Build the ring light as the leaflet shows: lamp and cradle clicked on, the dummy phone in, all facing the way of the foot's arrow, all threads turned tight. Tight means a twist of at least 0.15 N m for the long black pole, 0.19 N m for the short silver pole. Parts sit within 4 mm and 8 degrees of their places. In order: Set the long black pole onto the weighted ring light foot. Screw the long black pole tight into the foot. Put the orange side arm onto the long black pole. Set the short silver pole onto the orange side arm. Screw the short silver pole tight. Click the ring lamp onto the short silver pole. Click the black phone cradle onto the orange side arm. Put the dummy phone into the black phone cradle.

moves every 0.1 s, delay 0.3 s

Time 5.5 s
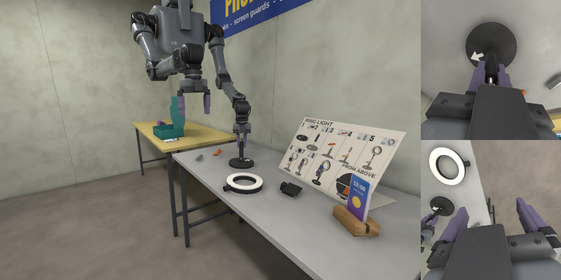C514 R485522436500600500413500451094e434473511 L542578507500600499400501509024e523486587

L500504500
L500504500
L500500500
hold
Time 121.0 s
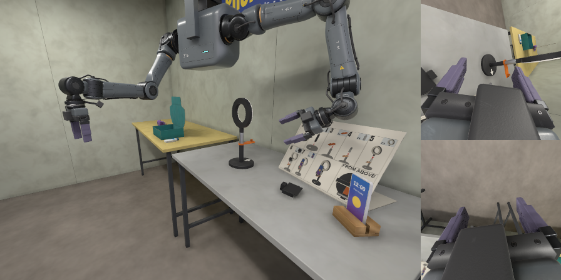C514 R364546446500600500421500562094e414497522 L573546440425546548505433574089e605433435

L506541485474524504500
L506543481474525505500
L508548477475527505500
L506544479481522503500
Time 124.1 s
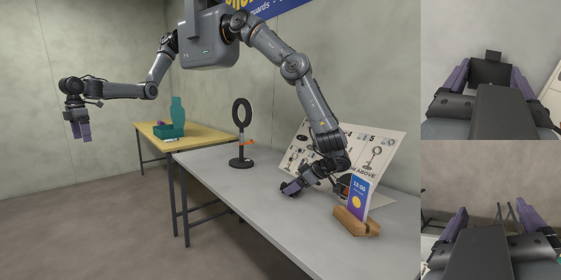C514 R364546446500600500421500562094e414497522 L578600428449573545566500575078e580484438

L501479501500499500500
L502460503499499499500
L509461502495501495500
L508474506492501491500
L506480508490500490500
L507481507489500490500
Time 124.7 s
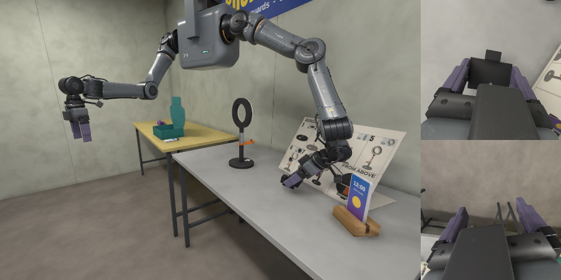C514 R365546446500600500421500562094e414497522 L580590429451575543566500575078e592472437

L508482508488500487500
L509487510483500481500
L510491510478500476500
L509494508475500474500
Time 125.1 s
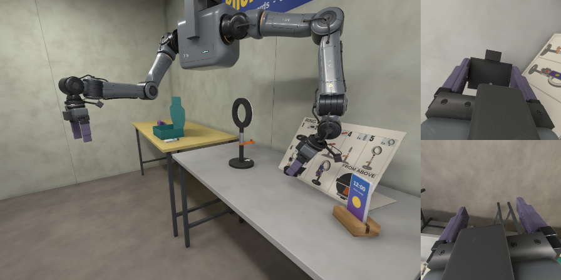C514 R364546446500600500421500562094e414497522 L583581433465588531567500575078e605448439

L506497503475500474500
L503499500476500473500
L498502495475500473500
L493506491475500472500e503559519
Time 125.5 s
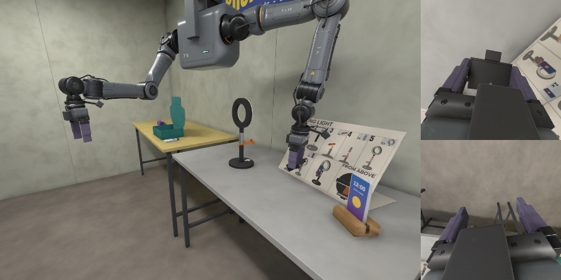C514 R364546446500600500421500562094e414497522 L587577436501600499566500575078e604433435

L490509489476501473500e494569521
L486516487478501476500
L486523487482500478500
L484525486485500482500
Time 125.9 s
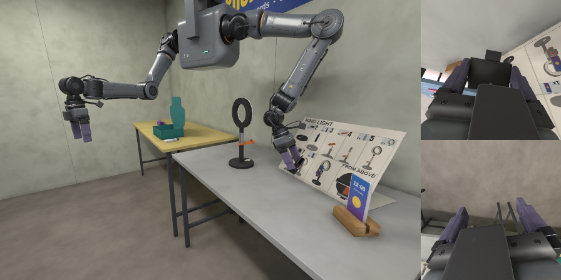C514 R364546446500600500421500562094e414497522 L585578434540585465566501575078e606449440

L488525490491501490500
L495523495
L500515499
L500507500
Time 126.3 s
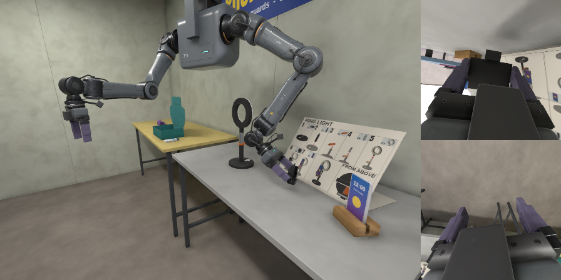C514 R364546446500600500421500562094e414497522 L580588428561558446566500575078e594477444

L499503500
hold
hold
L500503500
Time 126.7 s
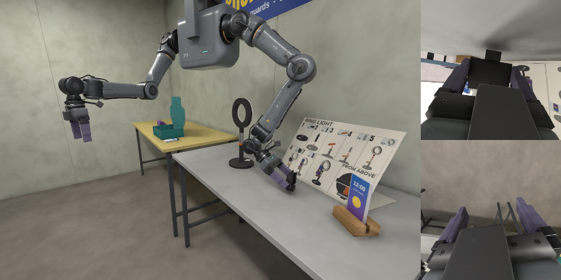C514 R364546446500600500421500562094e414497522 L579593428562557446566500575078e589483445

L500507500
L500506500500500501500
L500503500500500501516
hold
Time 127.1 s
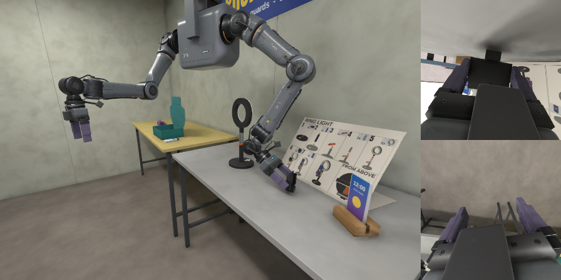C514 R364546446500600500421500562094e414497522 L580594428562557446566500575078e588484445

hold
hold
hold
hold
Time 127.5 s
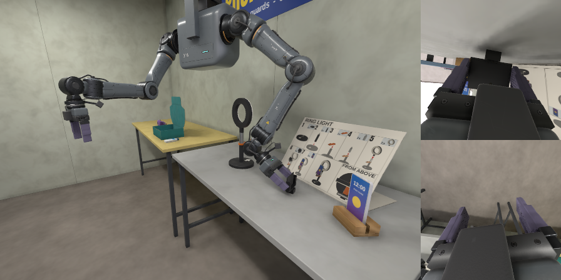C514 R364546446500600500421500562094e414497522 L580596428561557446566500575086e588485445

L500501500501500501500
L500503500508500508500
L501504500515500516500
L502504499519500521500
L500505500522500525500
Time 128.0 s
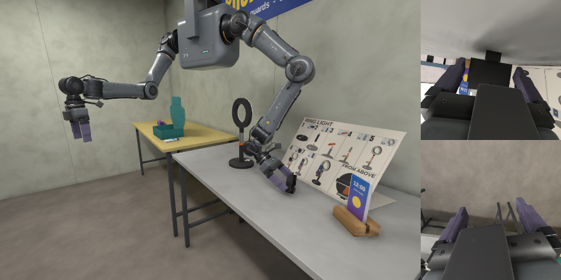C514 R364546446500600500421500562094e414497522 L579596428560560447566500575094e588484445

L499504500523500526500
L499502501524500525500
L498501503524500525500
L498500503524500526500
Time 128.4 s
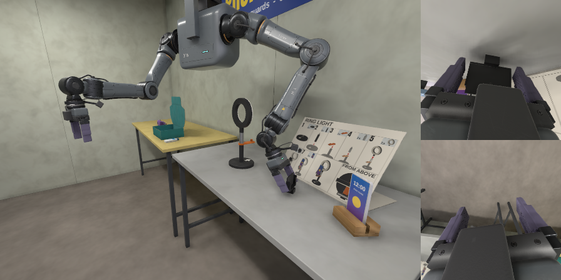C514 R364546446500600500421500562094e414497522 L579598428534589469566501575094e600471445

L499499502523500525500
L499498501520500521500
L499498501513500514500
L499498500507500508500
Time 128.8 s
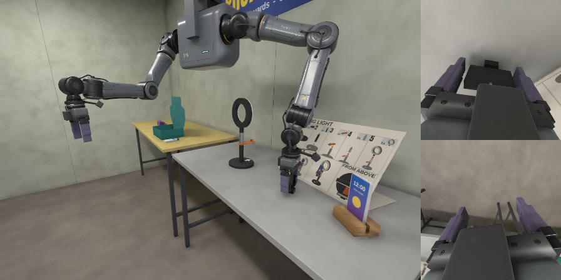C514 R364546446500600500421500562094e414497522 L579599429497600503566500575094e603459441

hold
L500500500
hold
hold
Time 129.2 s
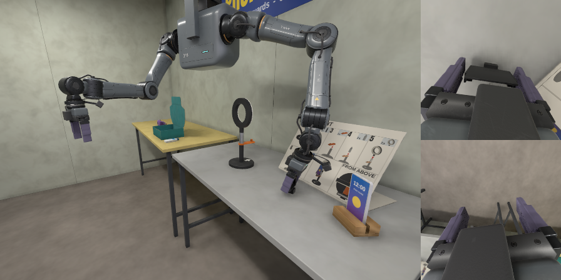C514 R364546446500600500421500562094e414497522 L578598429478596519566500575094e602460441

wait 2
L500500500500500500497
L500500499500500500460
L501500499500500500460
L500499500500500500460
hold
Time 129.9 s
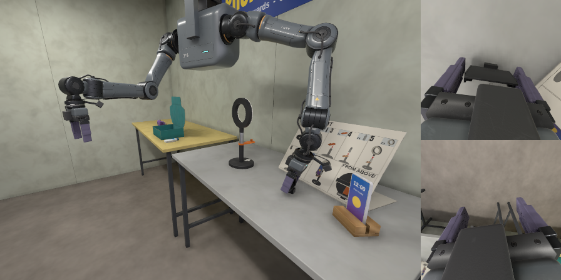C514 R364546446500600500421500562094e414497522 L578598429478596519566500575094e602460441

L500500500500500500490
L500500500500500500490
L500500500500500500490
hold
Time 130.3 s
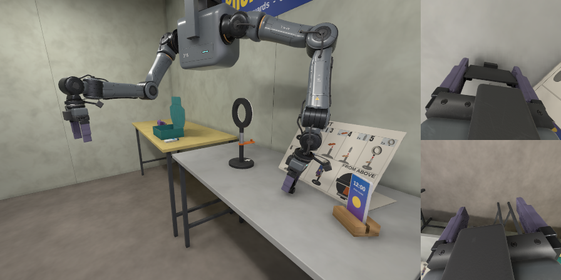C514 R364546446500600500421500562094e414497522 L578598429478596519566500575082e602460441

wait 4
L501479500
L503458501
L510446502
L511444506
L501448502
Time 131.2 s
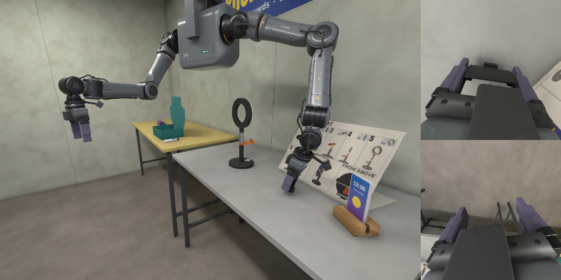C514 R364546447500600500421500562094e414497522 L578594429478596519566500575082e603456440

L489457496
L490475497
L496492499
hold
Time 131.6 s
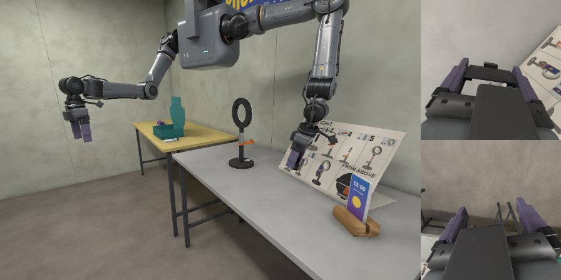C514 R364546446500600500421500562094e414497522 L581570430479596519566500575082e604430434

hold
B500499501
B501494509
B503486524
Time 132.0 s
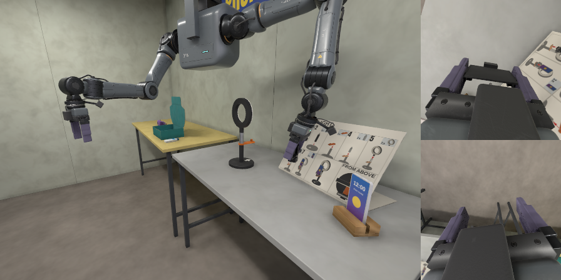C514 R364546446500600500421500562094e414497522 L578564429478596520566500575082e602423433

B506477540
B508470553
B509465562
B510462566
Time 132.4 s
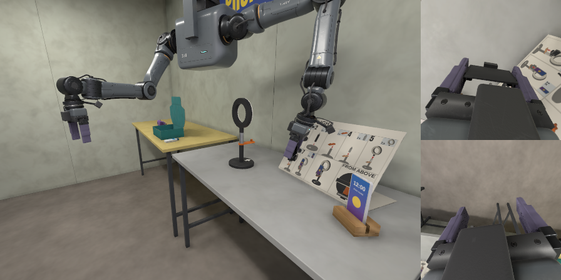C514 R365546441500600500418500558094e412497520 L580564435477596518563500578082e603423438

B510463565
B509466560
B508472550
B506479536
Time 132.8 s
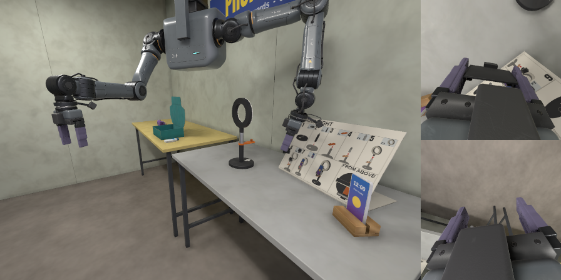C514 R370546424500600500409500541094e402497511 L582564459474596514546500589082e605423465

B503489520
hold
hold
hold
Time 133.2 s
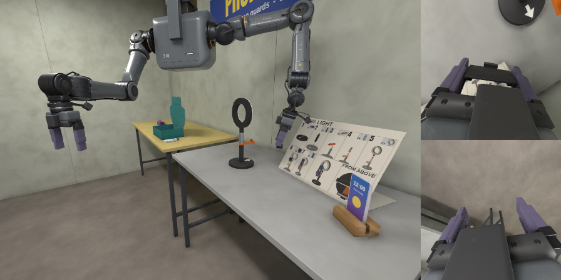C514 R376546411500600500404500528094e394497501 L581564475472596510534500594082e602423487

hold
hold
hold
L490496515500491499500
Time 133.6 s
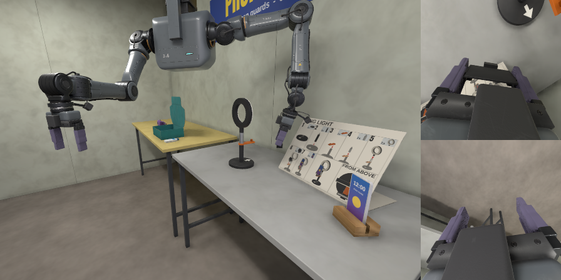C514 R377546411500600500404500528094e394497500 L581564476472596510533500594082e602423489

L479492532500481499500
L473490542499476499500
L471488545499473499500
L469487547500472500500
L469489547500473501500
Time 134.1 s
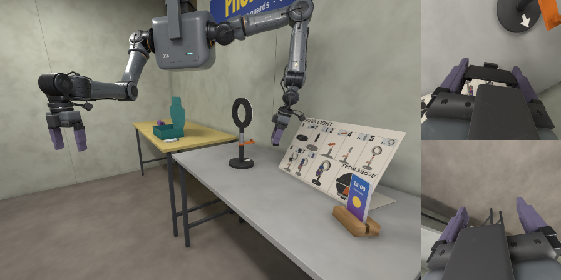C514 R377546411500600500404500528094e394497500 L577562482472596506520500598082e602420489

L471493544499474502500
L476498539499477502500
L485507523500486501500
L494514508
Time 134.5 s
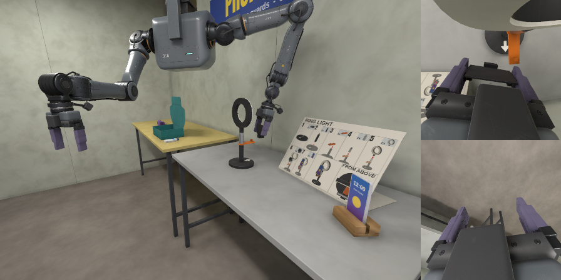C514 R377546411500600500404500528094e394497500 L563557503473596494478500598082e602419490

L499512501
L500506500
hold
hold
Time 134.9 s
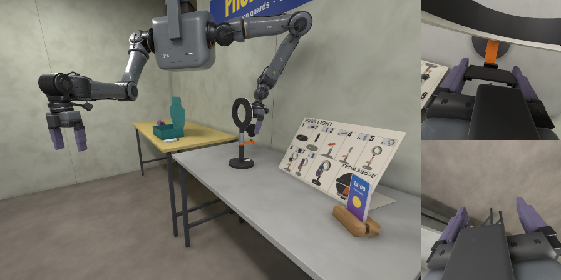C514 R376546411500600500404500528094e394497500 L555560513474596487456500590082e604430494

hold
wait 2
L500502500
L500505500499500501500
L500505500
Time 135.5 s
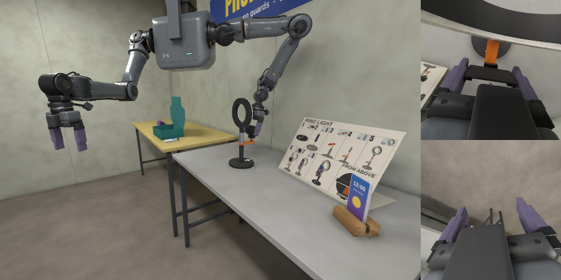C514 R377546411500600500404500528094e394497500 L555561513474596487457500590082e604431494

L500505501500500500500
L500505500
L500505500
L500505500
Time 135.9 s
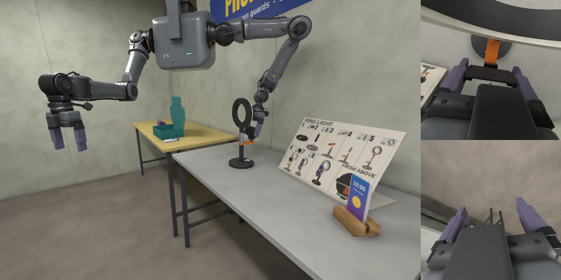C514 R377546411500600500404500528094e394497500 L556563514473595487457500590082e604433495

L500505500
L500505500
L500504500
L500500500
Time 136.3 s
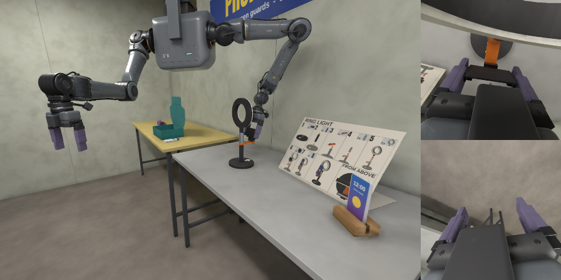C514 R377546411500600500404500528094e394497500 L556565514473595487457500590082e605435496

hold
hold
hold
hold
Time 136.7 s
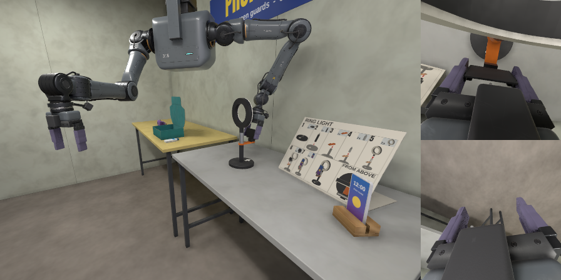C514 R377546411500600500404500528094e394497500 L555566514473595487457500590082e605436496

hold
L501500500
L501502500
L501504500
L500505500
L500507500
L500508500
L501509500
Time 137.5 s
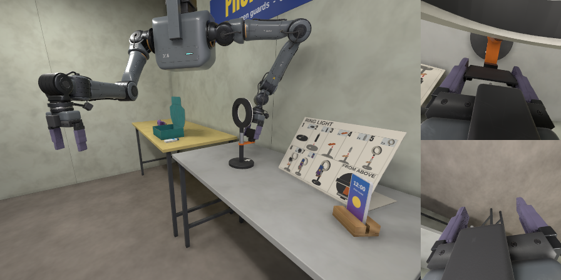C514 R377546411500600500404500528094e394497500 L556566514473595487457500590082e605436496

L500499500
hold
hold
L500499500
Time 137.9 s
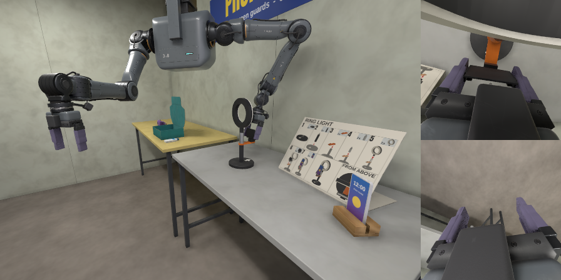C514 R377546411500600500404500528094e394497500 L556566513472595487457500590083e605436496

hold
hold
L501498500
hold
L501497500
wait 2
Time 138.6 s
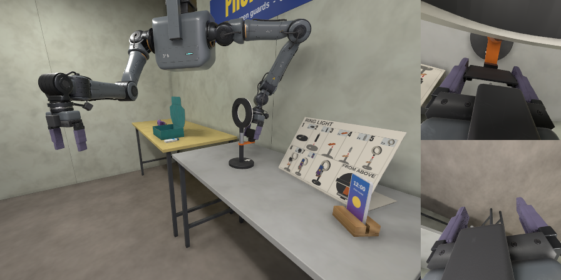C514 R376546411500600500404500528094e394497500 L555566513473595487457500590082e605436496

L501500500
hold
hold
hold
L500500500500500500512
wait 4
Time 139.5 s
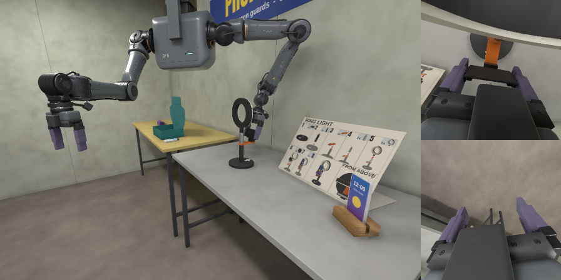C514 R377546411500600500404500528094e394497500 L556566513473595487457500590082e605436496

hold
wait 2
L505478502
L510456502500499500460
L520451490498496500460
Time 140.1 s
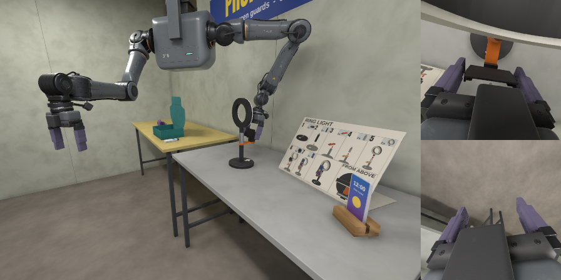C514 R377546411500600500404500528094e394497500 L556566513473595487457500590094e605436496

L527456475496493500460
L533467461495489500500
L536479451494487501460
L535486446493486502460
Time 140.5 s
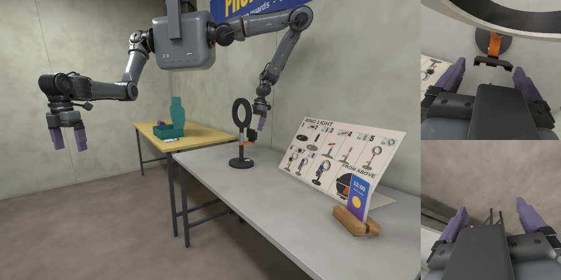C514 R377546411500600500404500527094e394497500 L560551512474595485454501589094e603421491

L534490444492486502500
L531492442492485502500
L528494440492485502500
L526496438492486503500
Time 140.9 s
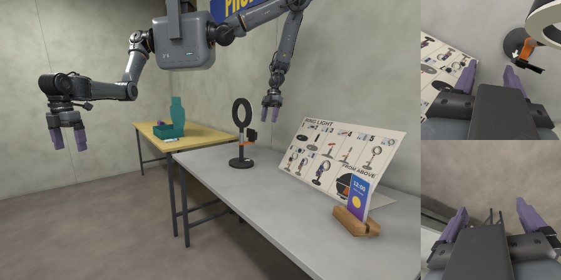C514 R377546411500600500404500528094e394497500 L576540492477593472439508578054e598405486

L524497438492486503500
L521498438492486504500
L520500438492486504500
L520501437492486504500
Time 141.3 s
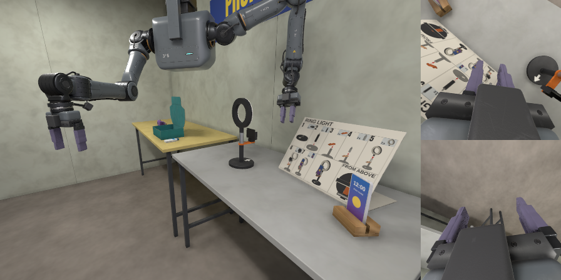C514 R377546411500600500404500528094e394497500 L589538466481588457422514562030e597402488

L519501437491486505500
L516503437491487505500
L513505437491488505500
L510507437491488506500
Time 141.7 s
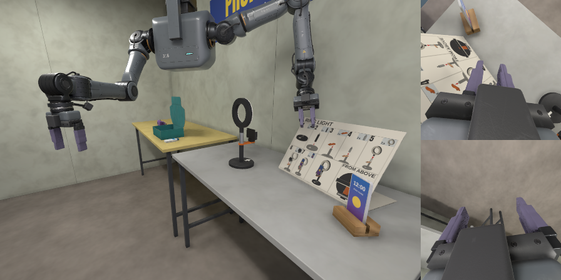C514 R377546411500600500404500528094e394497500 L599538438487581443410515541030e600407490

L507509437491488506500
L504512437491488506500
L502515439491489506500
L501524447492491506500
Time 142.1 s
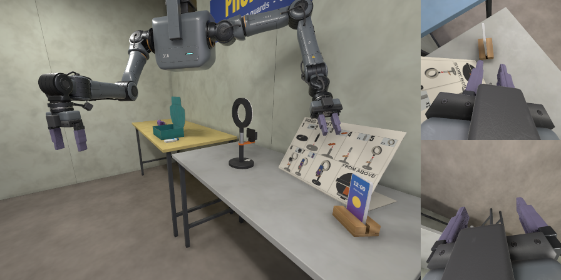C514 R377546411500600500404500528094e394497500 L606540409492571430403510521030e603423491

L501533458494493505500
L499533478
L498527494
L500517501
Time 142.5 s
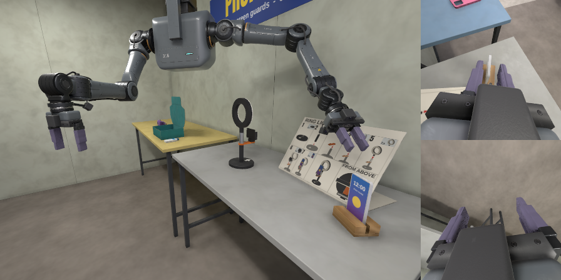C514 R377546411500600500404500528094e394497500 L608547382498560420400502504030e600449489

L500509501
hold
hold
hold
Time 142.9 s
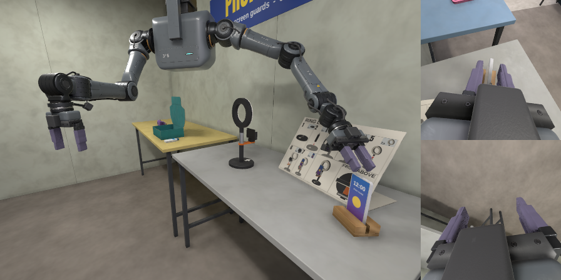C514 R377546411500600500404500528094e394497500 L608558377499558419400500501030e594464485

L499510501
L498520500
L497524500
L498521500499499500490
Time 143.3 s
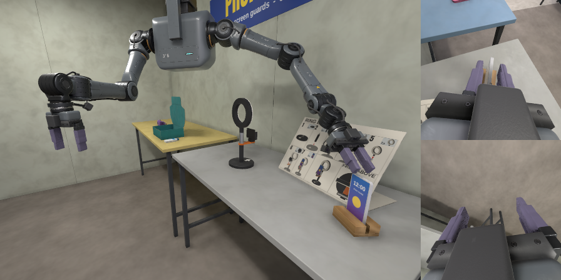C514 R377546411500600500404500528094e394497500 L608559377499558419400500501030e593465485

L500514500
L500506500
hold
L501500500
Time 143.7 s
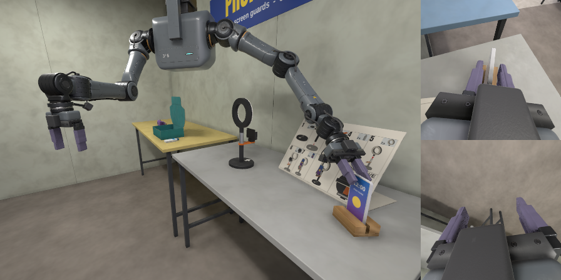C514 R377546411500600500404500528094e394497500 L607569377499558418400500501030e587474483

L500501500500500500480
hold
hold
hold
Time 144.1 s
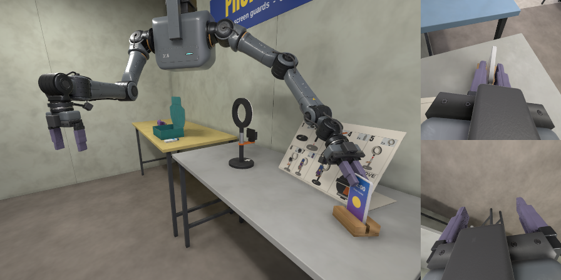C514 R377546411500600500404500528094e394497500 L607570377500558418400500501013e586475483

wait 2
L500478501
L499457504502502499500
L496450518507509494500
L488457536512517489500
L482470553516524486500
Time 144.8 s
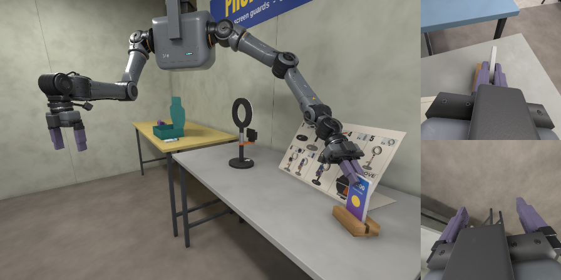C514 R376546411500600500404500528094e394497500 L607566377500558418400500500012e589472484

L479480561518529485500
L479485564519532486500
L479486565518534487500
L480485566517536490500
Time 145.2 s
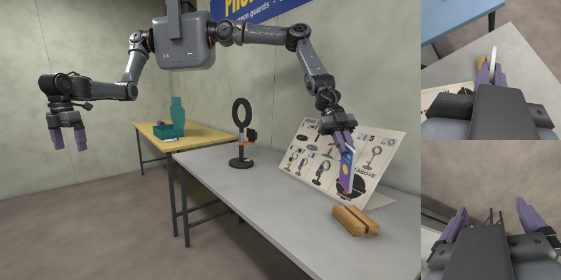C514 R377546411500600500404500528094e394497500 L602548392492571430404513524012e602441489

L480485567517537493500
L480484566516537496500
L479483566515538499500
L479482566514538502500
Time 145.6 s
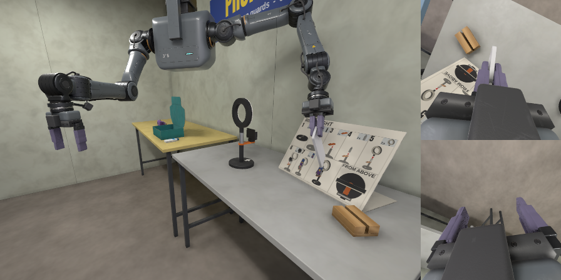C514 R377546411500600500404500528094e394497500 L593541420480589460432517571012e602416491

L480482566513538504500
L481482567513538507500
L481481567513538510500
L481480566512537513500
